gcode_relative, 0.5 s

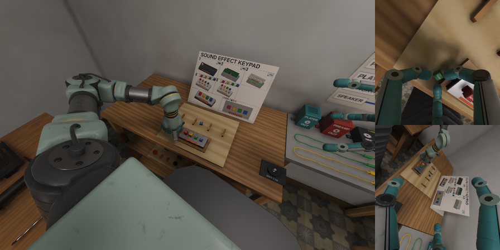R 479 -106 341, 6 87 -49, 90 16 39, 142, tips 0 -82 147, 71 41 147, -71 41 147. L 367 346 19, 1 0 -100, 99 -16 0, 27, tips 0 22 132, 18 -10 132, -18 -11 133. Base. Camera 87 47 570, 51 39 -76, 60 -80 0

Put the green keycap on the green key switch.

T2 G91 G1 X0.3 Y-0.3 Z-2.7 A0.0 B0.0 C0.0 S18.3
T2 M100 (thumb) 0.0 -4.9 0.0
T2 M100 (index) -4.1 2.1 0.1
T2 M100 (middle) 3.6 2.0 0.3
